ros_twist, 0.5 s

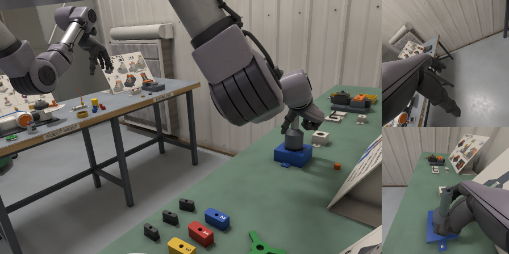R 469 -492 111, 36 29 -89, 64 -77 0, 70, tips 15 4 125, 24 89 126, 5 89 125, -11 40 66, -27 38 59. L 574 244 294, 0 0 -100, -100 0 0, 96, tips 15 12 123, 26 -105 124, 5 -106 125, -16 -106 122, -40 -102 103. Base. Camera -405 -444 455, 88 30 -36, 29 -95 -8

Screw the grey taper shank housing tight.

right_twist: {linear: {x: 0.000, y: 0.000, z: -0.040}, angular: {x: 0.01, y: -0.01, z: 0.00}}
right_gripper: {position: 0.070}
right_thumb: {thumb_x: 0.000, thumb_y: 0.000, thumb_z: 0.000}
right_index: {index_x: 0.000, index_y: 0.000, index_z: 0.000}
right_middle: {middle_x: 0.000, middle_y: 0.000, middle_z: 0.000}
right_ring: {ring_x: 0.000, ring_y: 0.000, ring_z: 0.000}
right_little: {little_x: 0.000, little_y: 0.000, little_z: 0.000}
left_twist: {linear: {x: 0.000, y: 0.000, z: 0.000}, angular: {x: 0.00, y: 0.00, z: 0.00}}
left_gripper: {position: 0.096}
left_thumb: {thumb_x: 0.000, thumb_y: 0.000, thumb_z: 0.000}
left_index: {index_x: 0.000, index_y: 0.000, index_z: 0.000}
left_middle: {middle_x: 0.000, middle_y: 0.000, middle_z: 0.000}
left_ring: {ring_x: 0.000, ring_y: 0.000, ring_z: 0.000}
left_little: {little_x: 0.000, little_y: 0.000, little_z: 0.000}
cmd_vel: {linear: {x: 0.000, y: 0.000}, angular: {z: 0.000}}
